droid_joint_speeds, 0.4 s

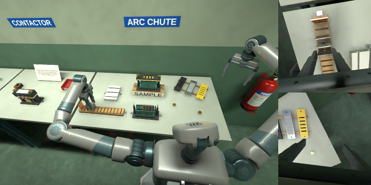R joints 135 43 -112 78 -61 106 -111, 602 -359 278, 0 0 -100, -58 -81 0, 128. L joints -8 98 23 93 98 -103 -85, 442 664 89, 0 0 -100, 100 0 0, 50. Torso joints 566. Base. Camera -168 157 923, 67 13 -73, 13 -99 -6

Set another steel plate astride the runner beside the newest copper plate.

[0.00, 0.00, 0.00, 0.00, 0.00, 0.00, 0.00, 0.00, 0.00, 0.12, 0.06, -0.08, 0.11, -0.07, -0.02, 0.69, -0.001, 0.000, 0.000, 0.000]
